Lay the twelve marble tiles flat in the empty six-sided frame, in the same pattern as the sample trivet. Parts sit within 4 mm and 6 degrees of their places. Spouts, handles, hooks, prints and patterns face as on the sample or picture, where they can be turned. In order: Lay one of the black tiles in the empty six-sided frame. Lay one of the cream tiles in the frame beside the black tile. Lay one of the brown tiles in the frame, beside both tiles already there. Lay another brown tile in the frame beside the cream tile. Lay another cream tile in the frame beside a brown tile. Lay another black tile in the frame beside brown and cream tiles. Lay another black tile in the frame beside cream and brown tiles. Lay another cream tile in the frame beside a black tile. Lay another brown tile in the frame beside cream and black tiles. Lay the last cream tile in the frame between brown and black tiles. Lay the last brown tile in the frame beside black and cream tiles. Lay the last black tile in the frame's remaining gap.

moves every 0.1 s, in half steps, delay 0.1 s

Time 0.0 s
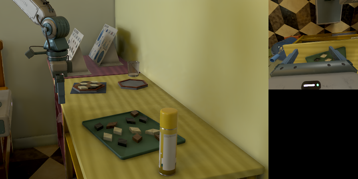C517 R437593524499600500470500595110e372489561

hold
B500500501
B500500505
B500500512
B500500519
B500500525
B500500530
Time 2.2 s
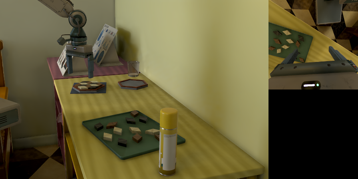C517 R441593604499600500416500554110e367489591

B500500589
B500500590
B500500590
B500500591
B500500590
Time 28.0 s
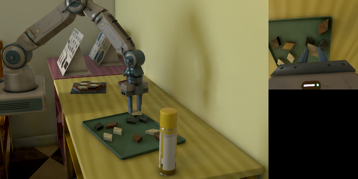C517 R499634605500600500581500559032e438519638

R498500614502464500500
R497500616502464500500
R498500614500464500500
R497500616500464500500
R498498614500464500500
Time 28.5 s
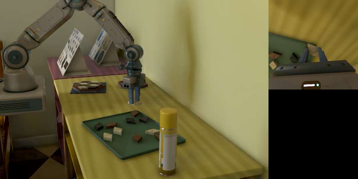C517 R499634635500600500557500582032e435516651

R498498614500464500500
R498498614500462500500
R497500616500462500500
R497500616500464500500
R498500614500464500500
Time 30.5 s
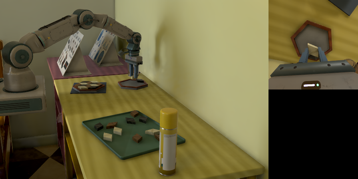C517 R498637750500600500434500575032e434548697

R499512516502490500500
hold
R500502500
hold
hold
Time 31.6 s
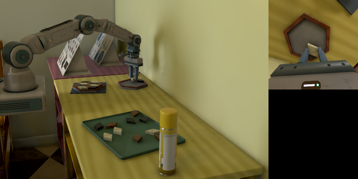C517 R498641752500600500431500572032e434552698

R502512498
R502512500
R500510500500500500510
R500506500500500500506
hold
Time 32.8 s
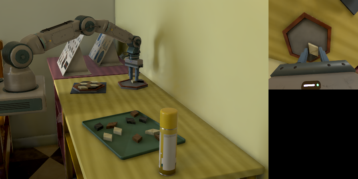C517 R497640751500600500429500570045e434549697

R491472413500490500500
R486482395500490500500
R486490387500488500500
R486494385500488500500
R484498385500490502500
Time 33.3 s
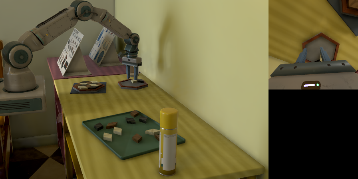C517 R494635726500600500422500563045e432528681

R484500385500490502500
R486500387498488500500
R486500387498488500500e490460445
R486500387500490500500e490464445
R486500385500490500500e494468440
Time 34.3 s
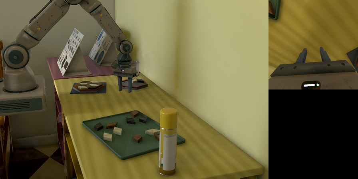C517 R486635663500600500411500545045e429510648

R486500385500490500500
R484500385500490500500
R486500387498488500500
R486500385498488500500
R486500385500490500500
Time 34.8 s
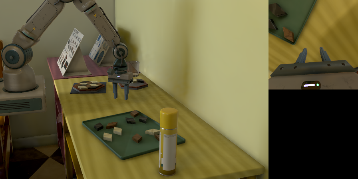C517 R482635636500600500407500537045e426507631

R484500385500490500500
R486502387500490500500
R486504387500488500500
R486506387498488500500
R486508397498490500500
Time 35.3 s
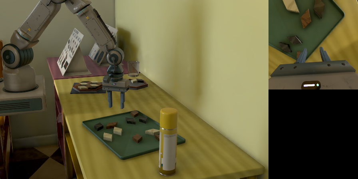C517 R478635606500600501404500527045e422508614

R489512412500490500500
R493518433500490500500
R494522450500492500500
R497520473
R498514487498498500500
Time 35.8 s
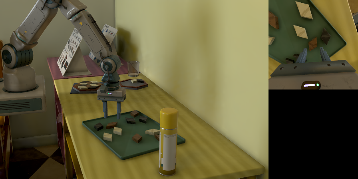C517 R475640587500600501402500519045e422513603

R501508496
hold
hold
hold
R500504500
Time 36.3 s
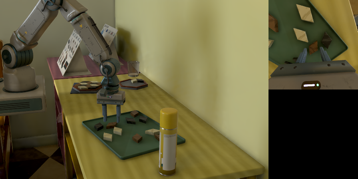C517 R475641586500600500402500519045e422513603

R498510500
R498516500500502502500
R500514500
R502510500
R500506500
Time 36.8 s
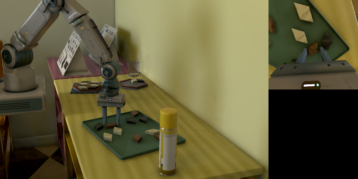C517 R475644586499600500402500519045e424515603

hold
hold
R500500500500500500460
R500500500500500500460
R500500500500500500467
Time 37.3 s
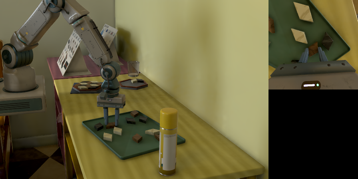C517 R475644586499600500402500519032e424515603

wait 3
R500488500
R501474504
R505462525
R508458553502504500500
R513466580500508500500
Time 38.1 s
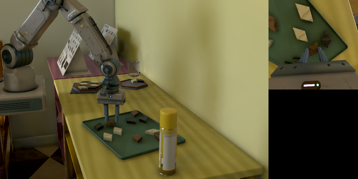C517 R476639590500600500402500520032e422511607

R517476599500510500500
R519486610500510500500
R519492612502512500500
R519496610502512500500
R519498610500512500500
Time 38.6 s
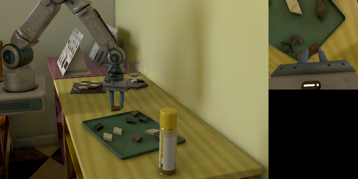C517 R481634619500600500405500530032e425508622

R519500612500512500500
R519500612500512500500
R519500610502510500500
R521500610502510500500
R521498610500512498500e511512569
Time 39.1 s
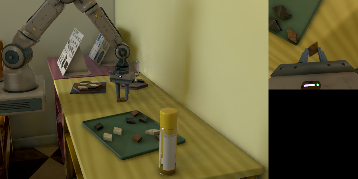C517 R486634645499600500408499539032e429509638

R519500612500512500500e510514571
R517498609500512500500
R519500608502512500500
R519500610502512498500
R519500612500510498500
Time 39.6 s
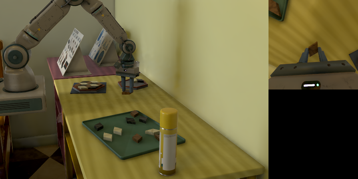C517 R491634674500600500413499549032e432514656

R519498610500510500500
R519498610500512500500
R519500610502512500500
R519500610502512500500
R519500608500512500500
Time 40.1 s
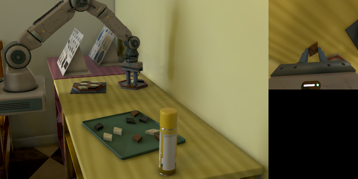C517 R496634703500600500418499558032e434523672

R519500610500510498500
R519502612500510498500
R519502608500512500500
R517506597502512500500
R514508584502512500500
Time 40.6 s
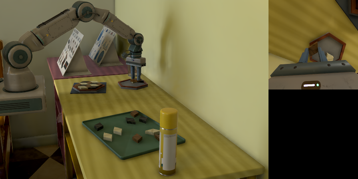C517 R502635734500600500426500567032e436540688

R511512567500510500500
R510514551500508498500
R506514530
R504510513502502500500
R501506504500502500500
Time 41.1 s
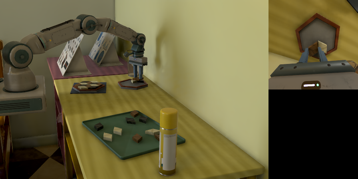C517 R504638745500600500430500571032e437552694

hold
hold
hold
hold
R500504500
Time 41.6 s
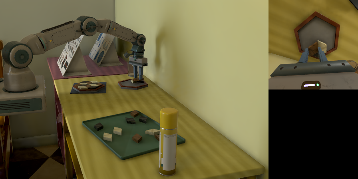C517 R504638746500600500430500572032e437553695

R498506500500500502500
R500508500
R500508500
R500510500
R500510502
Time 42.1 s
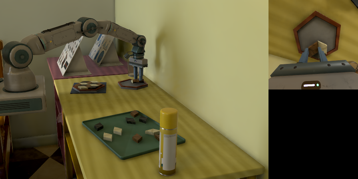C517 R504640746499600500430500572032e438555695

R502508502
R500504500500500500510
R500502500500500500506
hold
hold
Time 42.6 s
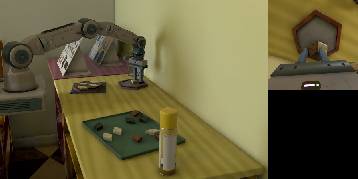C517 R504642746499600500430500572038e438556695

hold
hold
R499488494500498500500
R499476485500498500507
R500470461500496500500
R500472437500496500500
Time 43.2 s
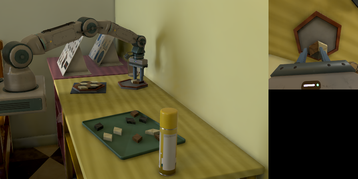C517 R504638743499600500429500571045e437550693

R501478411500494500500
R499484392500494500500
R499492384500496500500
R501496384500496500500
R500498386498494500500
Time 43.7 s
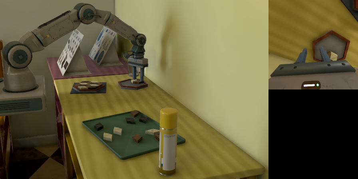C517 R504634715500600500426500567045e437532678

R500500386498494500500
R498500385500496500500
R500500386500496500500
R500498386500494500500
R498500385500494500500
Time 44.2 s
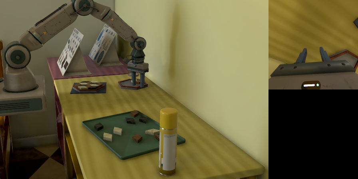C517 R504635688500600500423500564045e437522662

R499500384500494500500
R501500384498496500500
R500500386498496502500
R500500386500496502500
R500500386500494500500
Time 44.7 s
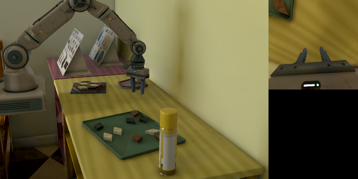C517 R503634655499600500420500560045e437518645

R498500385
R498500385500494500500
R500500386500494500500
R501500384498494500500
R498500385498496500500
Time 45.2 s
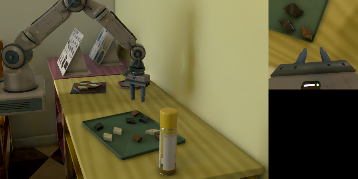C517 R503635628500600500417500556045e436518629

R498500385500496500500
R498500385500496500500e499512445
R501500384500494500500e498516447
R500500386
R498500385500496500500
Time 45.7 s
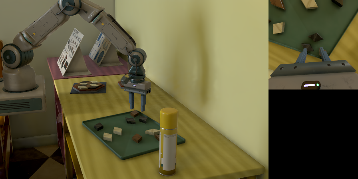C517 R502635598500600500415499552045e435522613

R500500386498494500500
R500502386498494500500
R500506388500496500500
R498510398500496500500
R499514412500494498500
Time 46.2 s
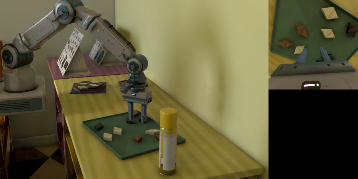C517 R502636566499600500412499548045e434530598

R501518433
R500520449498496500500
R500518471
R500514488
R501508496
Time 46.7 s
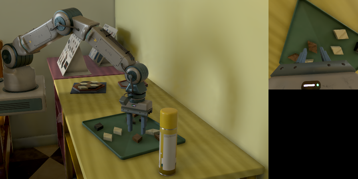C517 R502640555500600500411500545045e435537591

hold
hold
hold
R500506500
R500514500
R500518500
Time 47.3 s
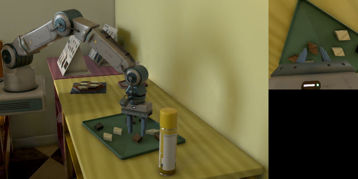C517 R502642554500600500411500545045e435538591

R500518500
R500512500500500498500
R500506500
R500502500
hold
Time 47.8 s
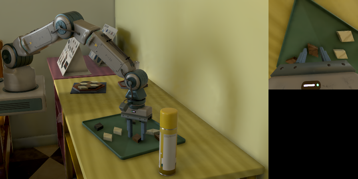C517 R502645554501600500411500545045e436540590

R500500500500500500460
R500500500500500500460
R500500500500500500467
hold
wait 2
R500486502
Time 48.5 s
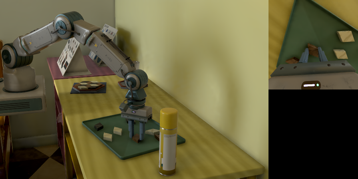C517 R502645554500600500411500545032e436540590

R499472506
R498460528500504500500
R497458555500508500500
R495466585500514500500
R494476605502518502500
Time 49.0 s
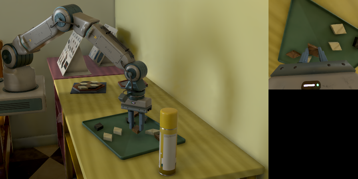C517 R501636565501600500414501550032e434530597

R494486615502520502500
R493492617500522500500
R491496617500522500500
R493498617500522500500
R494500615502522500500
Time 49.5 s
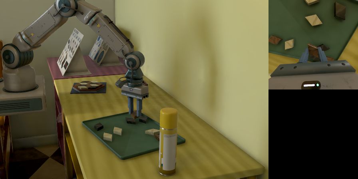C517 R500634595500600500425500566032e434519615

R493500617502522500500
R493500617500522500500
R493500617500520500500
R494498615502520500500
R494498615502522500500
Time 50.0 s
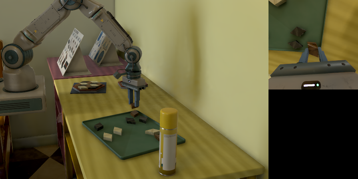C517 R498634628501600500441500581032e434515632

R494500615500522502500
R493500617500520502500
R493500617502520500500
R494500615502522498500
R494500615500522500500
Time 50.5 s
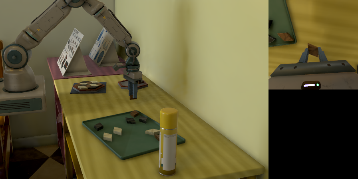C517 R497635656500600500456500590032e433514650

R493498617500522500500
R493498617500522500500
R492500615502522500500
R491500617502520500500
R494500615500520500500
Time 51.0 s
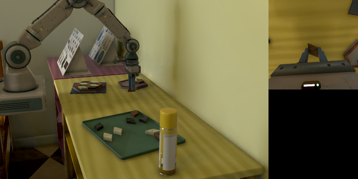C517 R495634686500600500475500597032e431517668

R494500615500522500500
R493500617502522500500
R492498615502522500500
R494498615500522500500
R494500615500522500500
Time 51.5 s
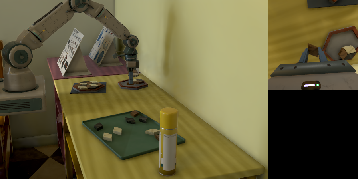C517 R493634720500600500497500600032e428525685

R493502617500520500500
R494502615502520500500
R494502613502522500500
R494506603500522500500
R494508591500520498500
